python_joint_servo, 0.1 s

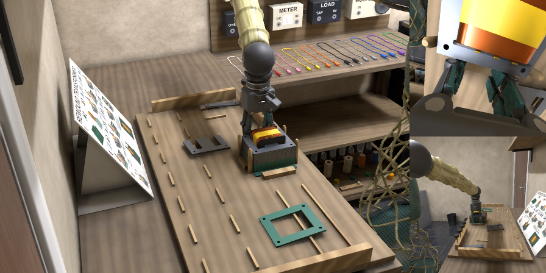R joints 108 44 58 113 95 68 -12, 678 -180 62, 0 0 -100, 97 -23 0, 47. Torso joints 622. Camera 1353 739 728, -41 -76 -51, -86 50 -5
arm.servo_j([1.887, 0.774, 1.013, 1.973, 1.653, 1.182, -0.217])
arm.gripper.move(0.047)
torso.move(0.622)

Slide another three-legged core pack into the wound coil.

arm.servo_j([1.903, 0.821, 1.002, 1.977, 1.653, 1.200, -0.415])
arm.gripper.move(0.030)
